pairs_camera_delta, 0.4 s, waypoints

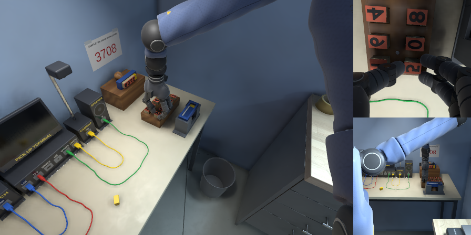R -89 -26 812, -6 67 74, 88 39 -28, 22, tips 0 -23 176, 15 22 178, -15 22 178. Base. Camera 665, 6 -67 -74

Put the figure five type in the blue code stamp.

position x=+9 y=-35 z=-39 rotation rx=-0.5 ry=+4.7 rz=+5.2 grip=-15 thumb thumb_x=+0 thumb_y=+9 thumb_z=-3 index index_x=+0 index_y=-7 index_z=-2 middle middle_x=+0 middle_y=-7 middle_z=-2 | base forward=+0 left=+0 turn_left=+0.0
